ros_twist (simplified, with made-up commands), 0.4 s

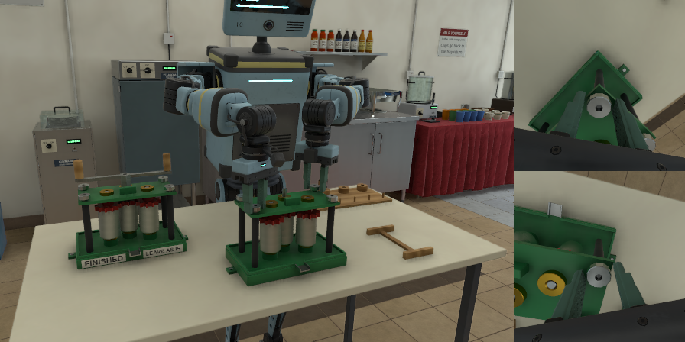R 609 -273 193, 0 0 -100, 43 -90 0, 37. L 520 -51 192, -1 0 -100, 85 52 0, 37. Base. Camera 1469 -644 540, -88 38 -27, 40 92 1

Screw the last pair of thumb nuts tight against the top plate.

right_twist: {linear: {x: 0.000, y: -0.001, z: 0.001}, angular: {x: 0.01, y: 0.00, z: 1.96}}
right_gripper: {position: 0.037}
left_twist: {linear: {x: 0.000, y: 0.000, z: -0.001}, angular: {x: 0.02, y: -0.01, z: 1.96}}
left_gripper: {position: 0.037}
cmd_vel: {linear: {x: 0.000, y: 0.000}, angular: {z: 0.000}}
